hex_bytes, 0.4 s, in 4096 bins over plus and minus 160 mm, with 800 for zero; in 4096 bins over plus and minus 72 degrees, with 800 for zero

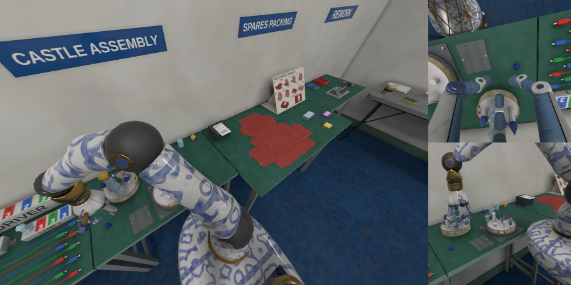R -429 609 184, 1 100 0, -99 1 10, 35, tips 0 -26 147, 22 13 147, -22 13 147. Base. Camera 739, 0 73 68, 100 0 0

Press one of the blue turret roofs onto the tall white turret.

92CA2FA017F2800803C00800800800800800800800800800800800800
